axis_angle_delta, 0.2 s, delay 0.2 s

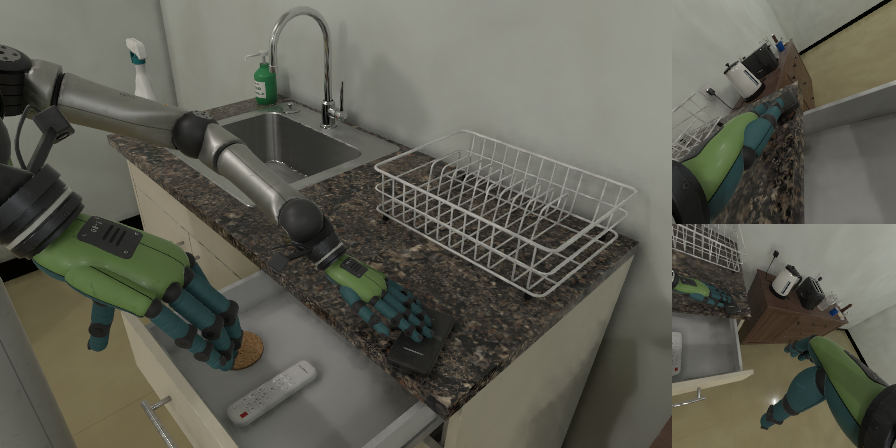R 536 -310 409, 0 0 -100, 100 9 0, 96, tips 15 -12 123, 21 106 124, 4 106 125, -13 107 122, -28 104 102. L 719 -4 125, 16 -18 -97, -89 41 -22, 30, tips 55 -103 75, 27 -144 97, 5 -154 101, -18 -145 97, -40 -123 85. Camera 715 -627 738, -7 84 -53, 100 8 0

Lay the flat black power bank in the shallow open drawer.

right position: 0.0 0.0 0.0
left position: -3.8 3.8 0.5; rotation: 0.22 0.97 0.10 0.9; gripper: 2.9; thumb: 0.0 0.0 0.0; index: 0.0 0.0 0.0; middle: -0.1 0.0 -0.2; ring: 0.0 0.1 0.1; little: 0.0 0.0 0.1
